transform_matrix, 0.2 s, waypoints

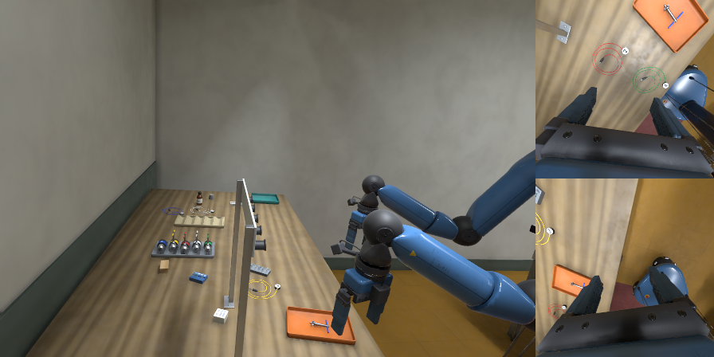R 570 -256 187, 7 4 -100, -72 -69 -8, 81. L 614 202 216, 6 -1 -100, -77 -63 -5, 94. Base. Camera 732 797 664, 17 -95 -25, -97 -20 10
right matrix: 0.691 -0.719 0.074 0.570 -0.723 -0.690 0.045 -0.256 0.019 -0.085 -0.996 0.187; gripper: 0.081
left matrix: 0.629 -0.775 0.064 0.614 -0.776 -0.631 -0.007 0.202 0.045 -0.045 -0.998 0.216; gripper: 0.094
base: 0.000 0.000 0.000

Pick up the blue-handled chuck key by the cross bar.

right matrix: 0.449 -0.885 0.120 0.573 -0.892 -0.439 0.105 -0.222 -0.041 -0.154 -0.987 0.180; gripper: 0.068
left matrix: 0.629 -0.775 0.064 0.614 -0.776 -0.631 -0.007 0.203 0.046 -0.045 -0.998 0.216
